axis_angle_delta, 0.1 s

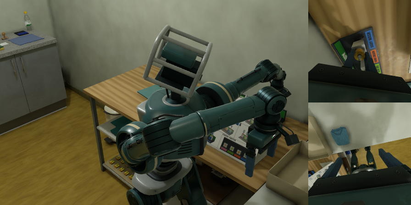R 413 -49 446, 0 0 -100, 0 -100 0, 110. L 51 794 107, 0 1 -100, -54 -84 0, 29. Base. Camera 733 -749 1073, -64 58 -50, 69 72 -4

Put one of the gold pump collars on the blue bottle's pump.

right position: 0.0 0.0 0.0
left rotation: 0.00 0.00 -1.00 12.0; gripper: 4.1
base: 0.0 0.0 0.0
